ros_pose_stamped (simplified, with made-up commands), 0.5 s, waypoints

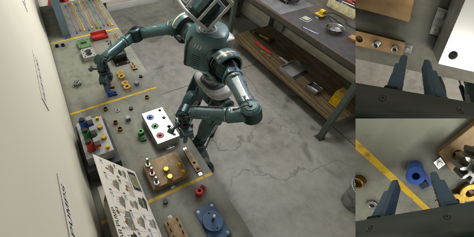R 575 -241 68, 0 0 -100, -47 -88 0, 52. L 335 333 82, -1 -1 -100, 1 -100 1, 26. Base. Camera 729 1041 1160, -30 -59 -75, -90 44 1
right_pose: {position: {x: 0.5754, y: -0.2406, z: 0.0681}, orientation: {x: 0.970, y: -0.242, z: -0.002, w: 0.001}}
right_gripper: {position: 0.0522}
left_pose: {position: {x: 0.3354, y: 0.3330, z: 0.0818}, orientation: {x: 1.000, y: 0.006, z: -0.004, w: 0.003}}
left_gripper: {position: 0.0263}
base: {forward: 0.0000, left: 0.0000, turn_left: 0.000}

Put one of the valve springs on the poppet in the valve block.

right_pose: {position: {x: 0.5758, y: -0.2406, z: 0.0684}, orientation: {x: 0.970, y: -0.242, z: -0.002, w: 0.001}}
left_pose: {position: {x: 0.3317, y: 0.3750, z: 0.0558}, orientation: {x: 1.000, y: 0.006, z: 0.002, w: -0.004}}
base: {forward: -0.0001, left: 0.0001, turn_left: 0.000}
